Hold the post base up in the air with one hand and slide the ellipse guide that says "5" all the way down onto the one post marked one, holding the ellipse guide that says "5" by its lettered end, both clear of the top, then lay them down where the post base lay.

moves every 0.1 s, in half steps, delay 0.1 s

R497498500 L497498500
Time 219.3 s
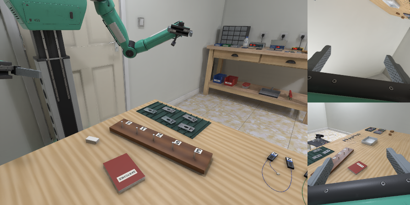C525 R422530344598507479482476405110e308554420 L538508489490507401598518491110e461540561

R501498501501500501500 L497498494501500496500
R507498501503502506500 L497496489504500487500
R521496501509504511500 L498496476506500476500
R537492501513506518500 L497496462510498463500
R555486502518508525500 L498498449512500451500
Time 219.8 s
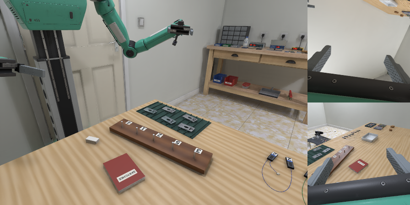C525 R428529345596517478481480404110e314555418 L538508484492514401600501492110e462540560

R569482502521512528500 L498496441516500441500
R581480501521514528500 L498498435519502438500
R586476504520512529482e635488469 L498498435520506437500
R591476505518512528500 L496496436523508437500
R594476505516512523500 L496498436525510438500
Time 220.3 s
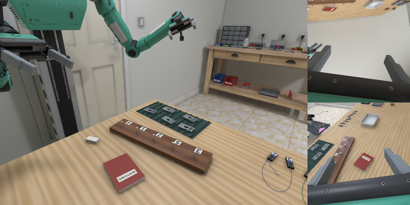C525 R451524345585545473473493404092e347553410 L539508466502533406584449483110e469538557

R592476506515512522500 L496498436525512438500
R592476506515512522500e585450429 L496498436525514441460
R594476508514512521500e554434386 L496500436526516442460
R591480502512512522500e549422385 L496500436529520442460
R588480502512512519500e567416413 L496500436530522444468
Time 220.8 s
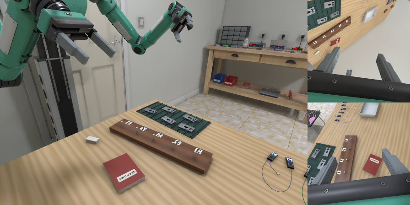C525 R477518347570565471463499407092e369538389 L539508448512552415541420457057e482531554

R591480505511512518500e581414442 L498500438531524446500
R595480509511512518500e586406454 L498500441532526448500
R595480509511512518500e585392456 L498500441533528449500
R594482508512510517500e581382460 L496502439534530452500
R592484506512510517500e583372476 L496502436535530453500
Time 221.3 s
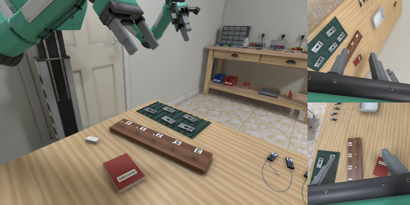C525 R504513348554579471452500412092e391510376 L539509431522568430487431429044e497519544

R585484505509510514500e583374495 L495502438538532456500
R577484506508510512500e576378516 L496502439539534457500
R557488506507506510500e565400527 L496504439540536460500
R536490506504504504500e546428524 L496504439540538463500
R516496504503502503500e526460522 L495502444537536466500
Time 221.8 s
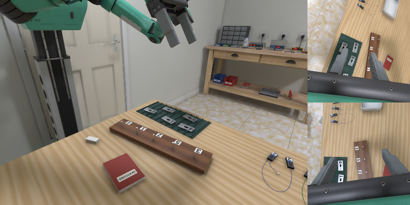C525 R523510349542586472445499417092e409482378 L539511414531580448442473423044e508509524

R503496500e516480515 L494500451533532473500
L494500465526524481500
L496500477516516485500
L498498487508508491500
hold
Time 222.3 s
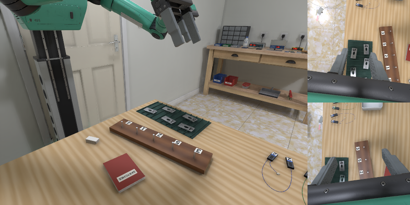C525 R524510349541587472445500417092e410480379 L539512405536584459425500434044e511504512

hold
hold
hold
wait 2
R492496500 L494498500
R490496502 L492496500
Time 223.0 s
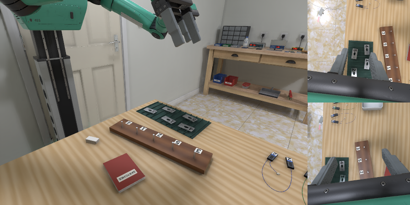C525 R524510349541587472445500417092e410481379 L539512405536584459425500434044e511504512

hold
R494498500
L497498500
hold
R496500502 L497500500
R496506502e504504504 L497506500e500510494
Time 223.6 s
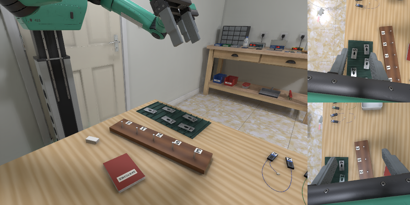C525 R523510349541587472445500417092e410481379 L539512405536584459425500434044e511504512

R496516502e504514504 L497516500e500520494
R496524499e504524504 L497526500e500528494
R497532500e506530505 L497532500e500534494
R496540502e506538505 L496540502e498542496
R496546502e503542506 L496546502e497546497
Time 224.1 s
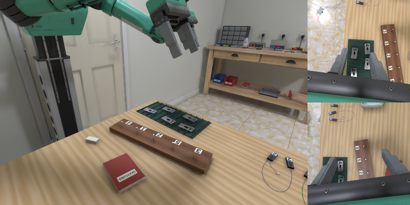C525 R523519349541587472445500417092e410489379 L539521405536584459425500434044e511512512

R496552502e503544506 L497552500e497548497
R494550500e503544506 L497548500e498546496
R496542499e504540504 L497542500e498544496
R497540500e504538504 L497540500e498544496
R496542502e504540504 L497540500e500544494
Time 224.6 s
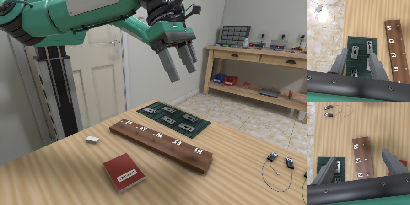C525 R523532349541587472445500417092e410502379 L539534405536584459425500434044e511525512

R496542502e504542504 L497540500e500544494
R496542502e504542504 L497542500e500544494
R496542502e506540505 L497542500e498546496
R497542500e504540504 L497542500e498544496
R497542500e504540504 L497542500e498544496
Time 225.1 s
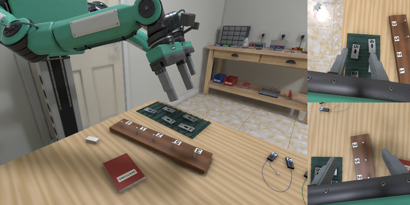C525 R523545349541587472445500417092e410515379 L539547405536584459425500434044e511537512

R496540502e504542504 L497542500e498546496
R494540500e504542504 L497540500e498544496
R496540499e504540504 L496540502e498544496
R497542500e504540504 L497542500e498544496
R496544502e504542504 L497542500e498546496
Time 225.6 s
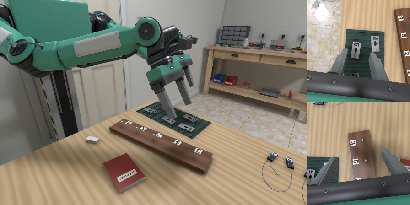C525 R523557349541587472445500417092e410527379 L539559405536584459425500434044e511549512

R496542502e504542504 L497540500e498544496
R497540500e504540504 L497540500e498544496
R497540500e504540504 L497542500e498544496
R497542500e504542504 L497542500e498544496
R496540502e504540504 L497538500e500544494
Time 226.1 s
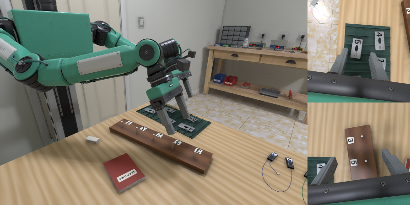C525 R523569349541587472445500417092e410539379 L539571405536584459425500434044e511562512

R496532502e504536504 L497532500e501540493
R496522499e504528504 L497522500e501532493
R497512500 L497514500e500520494
hold
hold
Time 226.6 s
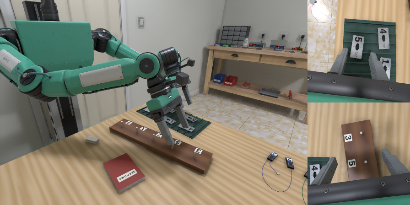C525 R523575349541587472445500417092e410546379 L539577405536584459425500434044e511568511

hold
hold
hold
R497506500 L499504501
R500512497e501492501 L500508500
R504520496e501486501 L501514499
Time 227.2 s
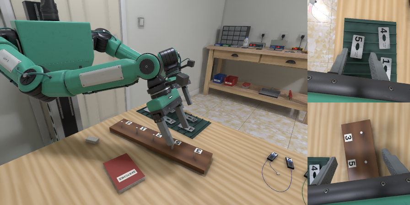C525 R524576349541587472445500417092e410545379 L539578405536584459425500434044e511569512

R505526494500502497500e506488503 L503522494
R507532495e507492510 L504526496
R505536494 L504526496500500500500
R503534497 L503526497
R500532497 L501522499
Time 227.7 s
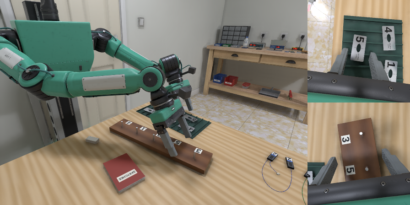C525 R526586347542586472444500417092e411545380 L540585403536584459425500434044e509571512

R499524499 L499514499
R496518502 L497506500500500500500
R496512502 L497504500
R496506502
L497500500
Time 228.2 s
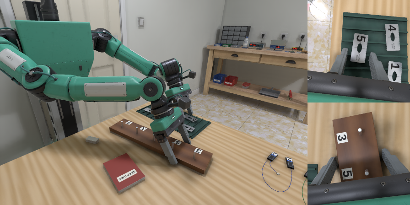C525 R526590347542586472444500417092e411546381 L541588403536584459425500434044e509572512

R496502502
R496502502501500499460 L497498500500500500460
R496502502501500499460 L499498501500500500460
R497502503503500500460 L497498500500500500460
R499502501501500501490 L497498500500500500490
R499502501501500501490 L499498499500500500490
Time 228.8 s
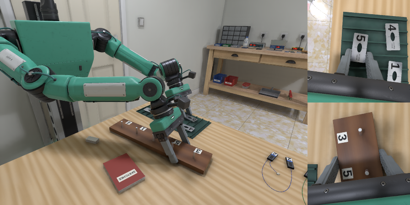C525 R526590347542586471444500417079e411546381 L540588403536584459425500434029e509572512

R497504503501500499490 L500498500500500500490
hold
hold
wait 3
R496500502 L497496500
R496496502 L497492500
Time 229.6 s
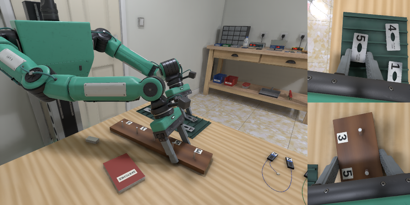C525 R526590347542586471444500417079e411546381 L541588403536584459425500434029e509572512

R496490502 L497486500
R497484503 L497482500
R496478502 L497480500
R494476500 L497480500
R494480500501500501500 L497484500
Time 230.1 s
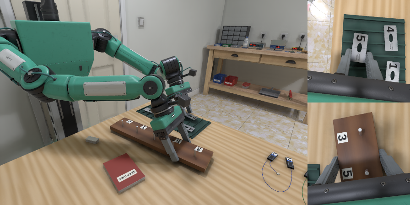C525 R526588347543586472444501417079e411546380 L541585403536584459425500434029e509571512

R496486502 L497490500
L497494500
R494494500500500503500
hold
hold
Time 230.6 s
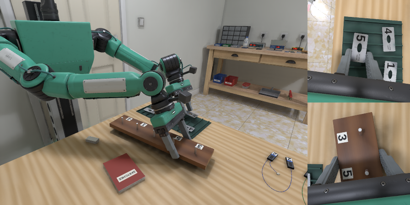C525 R526586347542586472444500417079e411544380 L541583403536584459425500434029e510571511

hold
hold
R496496504
hold
hold
hold
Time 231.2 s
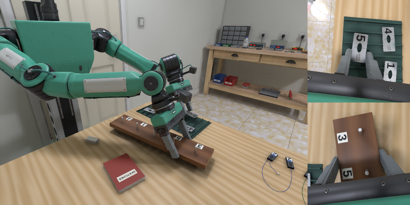C525 R526586347542586472444500417079e411544380 L541583403536584459425500434029e510571511

R494492503 L497490500
R494488503501500501500 L497482500
R493482502501502501500 L490470499500502500500
R490480502501506501500 L481458496500504500500
R485476505501514501500 L467446491503510500500
R480476506501520501500e495484493 L453442486504516501500
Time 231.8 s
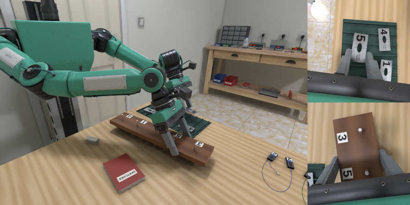C525 R526583347541586471441500419079e411543379 L538576403535584459424500436029e511568509

R479478508500524500500 L436442481504522501500
R476478508501528501500 L421446479506526503500
R474480511501532501500e503486503 L411452475506528503500
R474482511500532503500e503480503 L410458474504530501500
R475484509500528503500e506482503 L406468472503532503500e494488462
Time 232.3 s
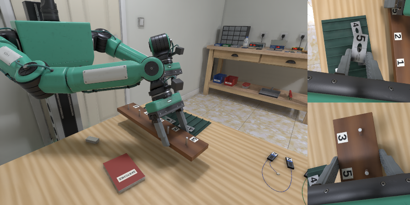C525 R520578349532586460422501438079e410540377 L519562397523587456411501455029e512563498

R479484508501522501500 L404478474503534503500
R486488506501516501500 L413486476501530501500
R490494505501510501500 L426494480501524501500
R492494503 L447496486500518500500
L466498490500512500500
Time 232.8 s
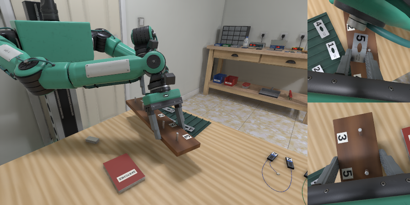C525 R517576351525586456412500452079e411539377 L497559391510588453402501480029e509562490

R496496502 L481500496
R497496503503500500500
R496496502 L499498501
hold
hold
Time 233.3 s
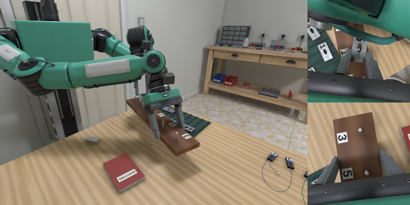C525 R517576351525586456412501452079e410539377 L494559390508588453401501484029e509562489

hold
L497502500
L496506502497500500500
L494512500
L494516500496500499500
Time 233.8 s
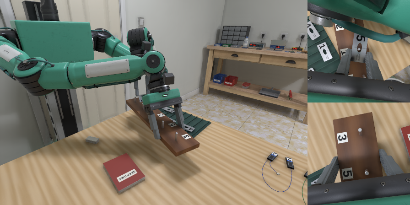C525 R517576351525586456412501452079e410539377 L494561390508587452401500484029e509564491

L496520502
L497520503499500499500
L496518502
L496516502
L497516500
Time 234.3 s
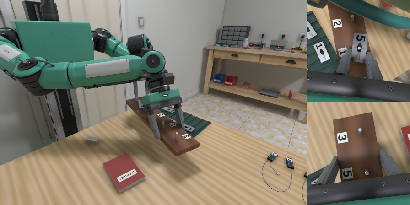C525 R517576351525586456412501452079e410539377 L493566390509586450401501484029e508567493

L497516500
L497514500499500499500
L497512500
L497510500
L497506500
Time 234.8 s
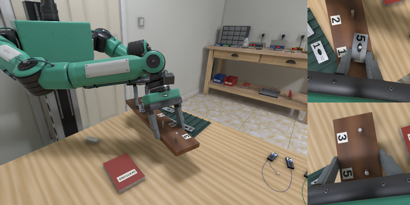C525 R517576351525586456412501452079e410539377 L494570390509586450401501484029e507570495

hold
hold
hold
L496498502500500500510
L497498500500500500508
L497498500
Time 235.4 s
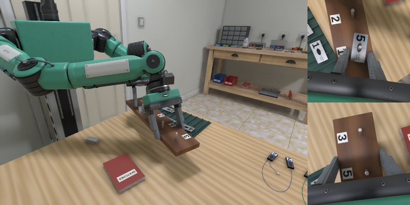C525 R517576351525586456412501452079e410539377 L494571390509586450401501484039e507570495

hold
L496494502
L496488504
R497498500501498501500 L495478509
R500500500501494501500 L495468514
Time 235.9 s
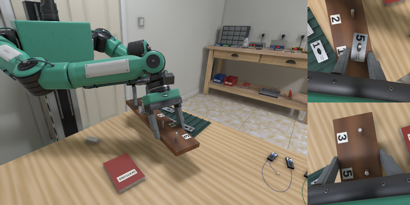C525 R517576351525586456413500451079e410539377 L493569391509586450401501484037e508569495

R504502498501488501500 L498462523
R508506497503482500500 L504462531
R512512492503476500500 L514468546
R517514491500470500500 L525478561
R518516492500468500500 L533488574500500500523
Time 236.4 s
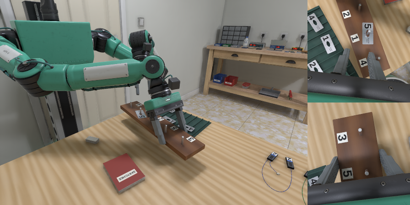C525 R521580349533586462424500435079e410540377 L497561402509586450401501484037e511566503

R518518492503468500500 L534492575
R515518492503472500500 L529494563
R511520494500476500500 L519496542
R506522497500484500500 L509498522
R500522497501492501500 L503498508
